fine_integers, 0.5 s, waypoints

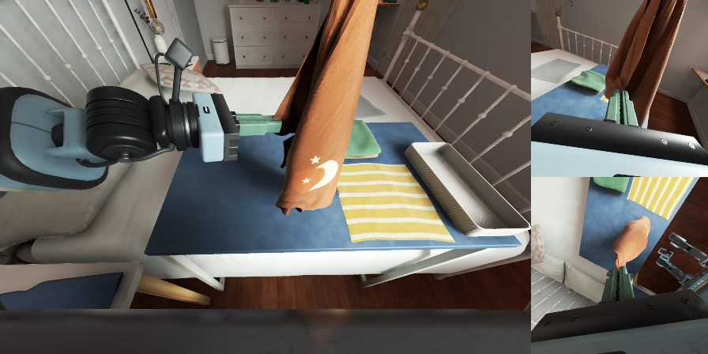R 449 -86 1269, 24 16 -96, -76 -58 -28, 3. L 470 -11 1052, 33 -92 -21, -94 -34 0, 3. Base. Head 0 52. Camera 212 0 1232, 62 0 -78, 0 -100 0
44887,-8606,126893,-25829,12862,-2088,266,47035,-1141,105153,16425,-11475,13223,283,0,0,0,4,8993

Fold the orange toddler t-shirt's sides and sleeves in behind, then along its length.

44932,-8677,126681,-27223,9464,-2144,341,46981,482,105926,16770,-12160,12574,350,-72,-2,-1,-27,8991
